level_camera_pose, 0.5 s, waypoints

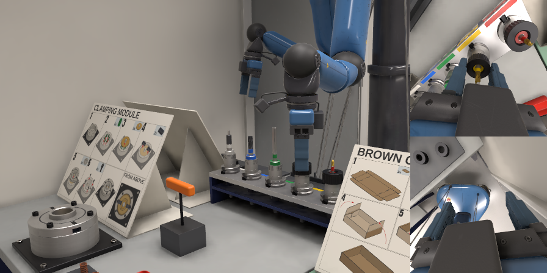R 153 193 1678, -18 98 -4, -24 -1 97, 94. L 201 270 950, 0 100 0, -21 0 -98, 42. Base. Camera 427, -1 21 98, 100 5 0
R538548670482598496476499597094 L550567488500600500479500402042 B500500500

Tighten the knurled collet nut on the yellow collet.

L550567488500600500402500479032
